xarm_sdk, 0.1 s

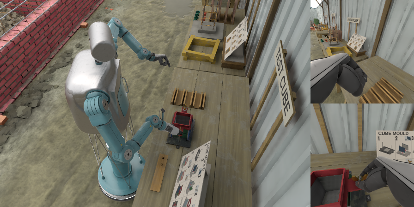R 462 -82 149, 43 47 -77, 73 -68 -1, 3, tips 16 39 124, 16 69 125, 6 45 63. L 418 435 275, 63 -44 -64, -58 -82 0, 0, tips 23 -46 82, 17 -50 125, 6 -43 78. Base. Camera 329 -1013 1421, -1 68 -73, 100 -1 -2
right.set_servo_cartesian([462.2, -82.2, 148.6, -179.3, -39.3, 46.4])
right.set_gripper_position(27)
right.move_thumb(15.9, 39.4, 123.6)
right.move_index(15.6, 69.4, 124.9)
right.move_middle(6.2, 45.4, 62.6)
left.set_servo_cartesian([417.5, 435.4, 275.1, 180.0, -50.2, -35.3])
left.set_gripper_position(0)
left.move_thumb(23.0, -45.6, 82.5)
left.move_index(16.9, -49.9, 125.1)
left.move_middle(5.7, -43.4, 78.3)
base.move(0.0, 0.0, 0.0)

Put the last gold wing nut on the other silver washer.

right.set_servo_cartesian([462.3, -82.9, 147.1, -179.2, -39.1, 46.3])
right.set_gripper_position(0)
right.move_thumb(16.4, 43.3, 122.6)
right.move_index(16.1, 65.4, 124.4)
right.move_middle(6.2, 45.1, 63.2)
left.set_servo_cartesian([417.9, 435.4, 275.0, 179.9, -50.2, -35.3])
left.move_thumb(20.7, -44.2, 80.1)
left.move_index(17.6, -48.4, 124.5)
left.move_middle(5.8, -44.0, 74.0)
base.move(0.0, 0.2, 0.0)
